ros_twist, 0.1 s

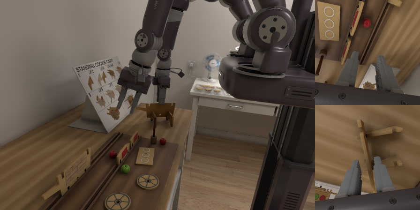R 397 -145 106, 1 0 -100, -49 87 0, 26. L 437 195 182, 29 -1 -96, 94 21 29, 34. Base. Camera 187 820 432, 21 -92 -33, -97 -25 7

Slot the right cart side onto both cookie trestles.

right_twist: {linear: {x: -0.007, y: -0.003, z: 0.002}, angular: {x: 0.00, y: 0.00, z: 0.00}}
right_gripper: {position: 0.026}
left_twist: {linear: {x: -0.005, y: 0.000, z: 0.000}, angular: {x: 0.01, y: 0.01, z: -0.03}}
left_gripper: {position: 0.034}
cmd_vel: {linear: {x: 0.000, y: 0.000}, angular: {z: 0.00}}
